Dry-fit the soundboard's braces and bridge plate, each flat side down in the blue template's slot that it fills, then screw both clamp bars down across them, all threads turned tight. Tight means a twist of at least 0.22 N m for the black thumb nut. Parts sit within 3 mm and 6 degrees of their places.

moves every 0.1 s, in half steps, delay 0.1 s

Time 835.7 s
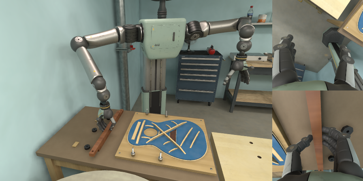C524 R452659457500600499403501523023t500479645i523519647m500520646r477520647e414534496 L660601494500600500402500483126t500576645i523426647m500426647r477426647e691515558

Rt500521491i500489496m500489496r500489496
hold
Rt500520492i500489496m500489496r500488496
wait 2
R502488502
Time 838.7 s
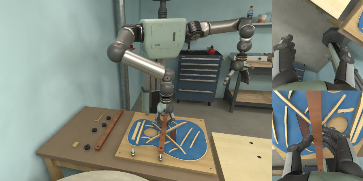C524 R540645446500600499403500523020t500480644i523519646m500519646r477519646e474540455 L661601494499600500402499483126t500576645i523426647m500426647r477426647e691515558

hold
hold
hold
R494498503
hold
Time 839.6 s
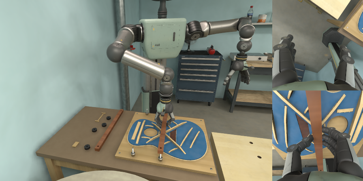C524 R540645446501600499403501523020t500480644i523519646m500519646r477519646e474540455 L661601494499600500402499483126t500576645i523426647m500426647r477426647e691515558

R498504502
R498504502
hold
hold
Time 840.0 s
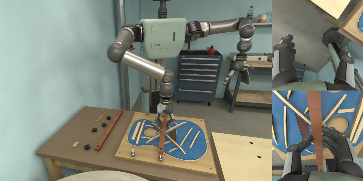C524 R540646446501600499403501523020t500480644i523519646m500519646r477519646e474541455 L661601494499600500402499483126t500576645i523426647m500426647r477426647e691515558

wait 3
R498500502
hold
R498502502
R496502501
R496504502
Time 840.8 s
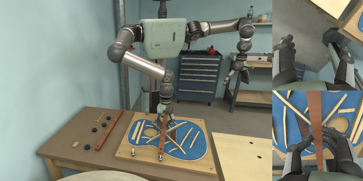C524 R540647446501600499403501523020t500480644i523519646m500519646r477519646e474541455 L661601494499600500402499483126t500576645i523426647m500426647r477426647e691515558

R498504502
R498506502
R498504500
hold
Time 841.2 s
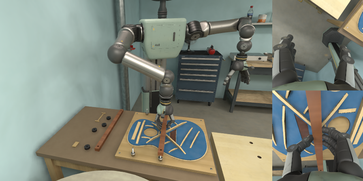C524 R540648446500600499403501523020t500480644i523519646m500519646r477519646e474542455 L661601494499600500402499483126t500576645i523426647m500426647r477426647e691515558

R498498502
hold
hold
R498508502
R498516502
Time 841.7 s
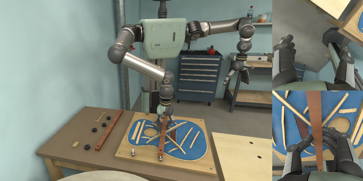C524 R540649446501600499403501523020t500480644i523519646m500519646r477519646e475543456 L661601494499600500402499483126t500576645i523426647m500426647r477426647e691515558

R496520502
R496520501
R498520502
R498514502
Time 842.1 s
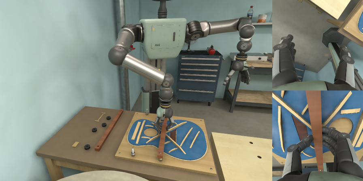C524 R540653445500600499403501523020t500480644i523519646m500519646r477519646e475545456 L661601494499600500402499483126t500576645i523426647m500426647r477426647e691515558

R498506502
hold
R498498502
hold
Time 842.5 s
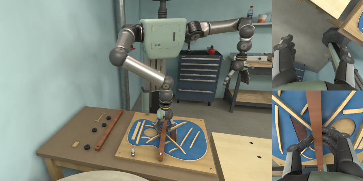C524 R540655446501600499403501523020t500480644i523519646m500519646r477519646e476546456 L661601494499600500402499483126t500576645i523426647m500426647r477426647e691515558

Rt500514495i500492498m500491498r500491497
Rt500505498i500497499m500497499r500497499
Rt500499500i500501500m500501500r500501500
hold
Ri500501500m500501500r500501500
Rt500499500i500501500m500501500r500501500
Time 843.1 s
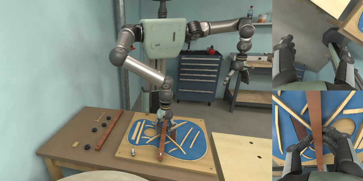C524 R540655446501600499403501523024t500478645i523520646m500520646r477521647e476546456 L661601494499600500402499483126t500576645i523426647m500426647r477426647e691515558

Rt500498500i500503500m500503500r500503500
Rt500493500i500506500m500506500r500506500
R496500501t500493500r500506500
Rt500495500
Ri500502500m500502500
hold
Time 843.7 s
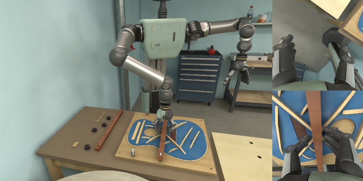C524 R540655445501600499403501523036t500472645i523526646m500526646r477526647e476546456 L661601494499600500402499483126t500576645i523426647m500426647r477426647e691515558

hold
hold
R494486503t500501500r500499500
R486474504t500505499i500497499m500498499r500497499
R467468508t500501500i500499500m500499500r500499500
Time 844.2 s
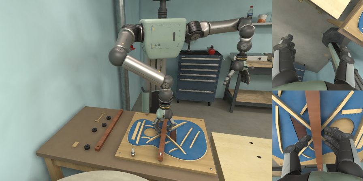C524 R539654446501600499403501523037t500472645i523526646m500527646r477527647e475545456 L661601494499600500402499483126t500576645i523426647m500426647r477426647e691515558

R446468517t500503500i500498500m500498500r500498500
R424478524t500508498i500496499m500496499r500496499
R407488526t500500501i500500501m500499500r500499500
R399496529i500501500
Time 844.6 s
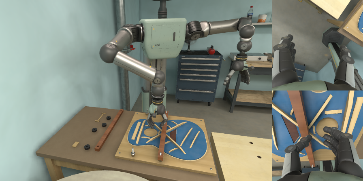C524 R526648449501600499403501523029t500477644i523523646m500524646r477524646e464541458 L661601494499600500402499483126t500576645i523426647m500426647r477426647e691515558

R401500531t500496501i500502501m500502501r500502501e416484535
R403500530
R403500528
R403500528
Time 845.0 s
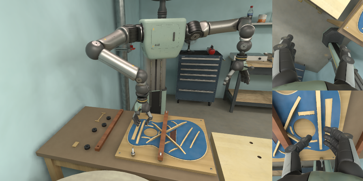C524 R505648455501600499403501523033t500474645i523525647m500525647r477525647e444538466 L661601494499600500402499483126t500576645i523426647m500426647r477426647e691515558

R401500531
R403502530
R401508531
R407518528
